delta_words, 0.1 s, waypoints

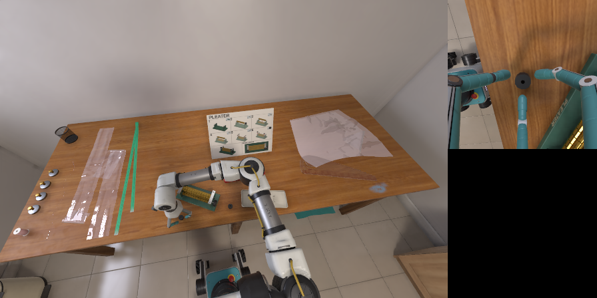R -232 938 217, 0 100 0, 48 0 88, 44, tips 0 -28 200, 24 14 199, -24 14 199. Camera 1763, 0 82 58, 100 0 0

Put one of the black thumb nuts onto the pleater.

R down 10 tipaway 0t500500500i500500500m500500500
